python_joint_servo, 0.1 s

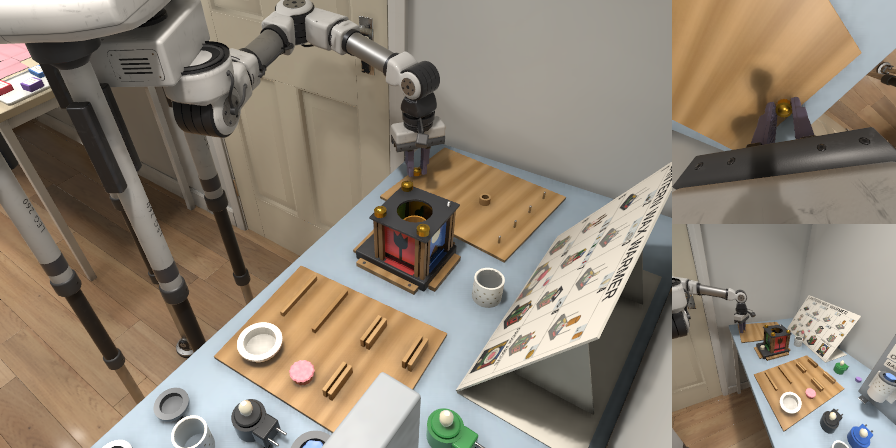R joints -77 96 97 118 87 81 30, 648 133 30, 0 0 -100, -94 -33 0, 22. Torso joints 591. Base. Camera 647 -860 754, -15 73 -66, 99 13 -8
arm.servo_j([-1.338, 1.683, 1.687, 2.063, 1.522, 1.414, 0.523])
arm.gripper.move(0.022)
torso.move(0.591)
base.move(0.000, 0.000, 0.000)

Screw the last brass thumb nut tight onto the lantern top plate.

arm.servo_j([-1.334, 1.721, 1.632, 2.065, 1.462, 1.445, 0.465])
arm.gripper.move(0.000)
